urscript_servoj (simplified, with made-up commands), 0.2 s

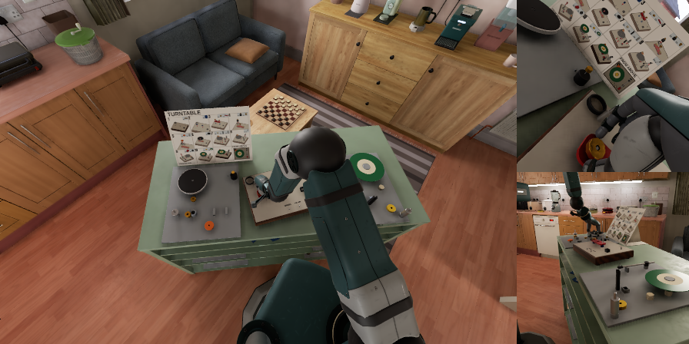R joints -52 58 111 -26 0, 369 427 87, 0 0 -100, 61 79 0, 17, tips 12 25 124, 18 70 125, 6 44 78. Torso joints 845. Base. Head 32 58. Camera -1 210 943, 45 28 -85, 53 -85 0
servoj([-0.9160, 1.0146, 1.9295, -0.4451, 0.0014])
rq_move(209)
set_thumb([0.012, 0.025, 0.124])
set_index([0.018, 0.070, 0.125])
set_middle([0.006, 0.044, 0.078])
set_torso([0.845])
set_base([0.000, 0.000, 0.0000])
set_head([0.5584, 1.0118])

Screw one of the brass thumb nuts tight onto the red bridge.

rq_move(232)
set_thumb([-0.003, 0.032, 0.124])
set_index([0.032, 0.063, 0.125])
set_base([0.000, 0.000, 0.0002])
set_head([0.5613, 1.0122])
